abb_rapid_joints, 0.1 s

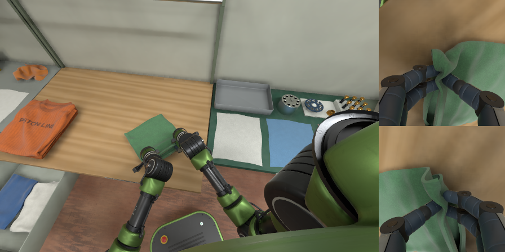R joints -17 -13 119 -8 -50 -165, 493 -104 843, 28 11 -95, -95 -8 -29, 0, tips 0 -8 143, 12 10 144, -12 8 144. L joints -42 -8 115 -48 -73 -117, 454 33 842, 31 2 -95, 90 32 30, 0, tips 0 8 143, 12 -9 145, -12 -9 144. Torso joints 608. Base. Head -20 56. Camera 99 -25 1602, 52 -19 -83, -34 -94 0
T_ROB_R: MoveAbsJ [-17.1,-12.6,118.8,-8.5,-49.5,-164.7], vmax, fine, tool0;
T_ROB_R: g_MoveTo 0.0;
T_ROB_R: Set_thumb [0.0,-7.9,142.5];
T_ROB_R: Set_index [11.5,9.9,144.4];
T_ROB_R: Set_middle [-11.5,8.3,144.4];
T_ROB_L: MoveAbsJ [-41.7,-8.3,114.7,-47.6,-73.2,-117.2], vmax, fine, tool0;
T_ROB_L: g_MoveTo 0.3;
T_ROB_L: Set_thumb [0.0,8.4,142.5];
T_ROB_L: Set_index [11.5,-9.4,144.5];
T_ROB_L: Set_middle [-11.5,-8.6,144.4];
Set_torso [608.3];
Set_base [0.0,0.0,0.0];
Set_head [-20.0,56.0];

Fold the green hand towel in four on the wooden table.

T_ROB_R: MoveAbsJ [-17.2,-11.6,120.8,-8.4,-52.8,-164.8], vmax, fine, tool0;
T_ROB_R: g_MoveTo 0.3;
T_ROB_R: Set_thumb [0.0,3.8,136.8];
T_ROB_R: Set_index [11.5,0.3,140.6];
T_ROB_R: Set_middle [-11.5,-1.1,140.3];
T_ROB_L: MoveAbsJ [-41.0,-7.4,116.7,-46.3,-74.9,-119.9], vmax, fine, tool0;
T_ROB_L: g_MoveTo 0.0;
T_ROB_L: Set_thumb [0.0,-4.1,136.6];
T_ROB_L: Set_index [11.5,0.0,141.1];
T_ROB_L: Set_middle [-11.5,1.0,140.5];
Set_head [-19.9,56.0];
